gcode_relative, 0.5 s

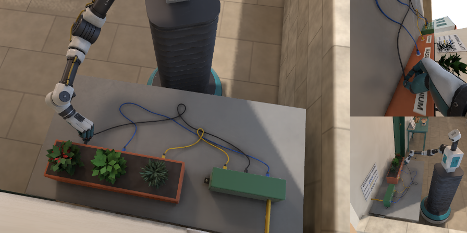R 495 -527 857, 56 -20 -80, 34 94 0, 0, tips 16 37 124, 16 55 125, 6 44 69, -10 41 61, -21 40 55. Base. Camera 924 -145 2075, -36 2 -93, 16 99 -4

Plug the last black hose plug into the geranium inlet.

G91 G1 X3.6 Y-2.0 Z2.8
M100 (thumb) -0.3 -2.9 0.9
M100 (index) -0.4 3.3 1.1
M100 (middle) 0.0 0.0 -1.5
M100 (ring) 0.3 1.3 -2.0
M100 (little) -0.8 0.3 -1.3
